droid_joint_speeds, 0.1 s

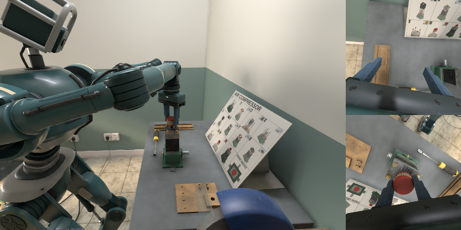R joints 104 0 -95 73 -75 90 -150, 459 70 199, 0 0 -100, -67 74 0, 43. L joints 91 72 -78 116 -101 76 35, 490 308 212, 49 -9 -87, -18 -98 0, 98. Torso joints 394. Base. Camera 432 -598 497, 4 92 -38, 100 -5 -1

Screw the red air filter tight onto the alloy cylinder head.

[-0.04, 0.00, -0.03, 0.03, -0.03, -0.04, 0.02, 0.64, 0.00, 0.00, 0.00, 0.00, 0.00, 0.00, 0.00, 0.10, 0.000, 0.000, 0.000, 0.00]
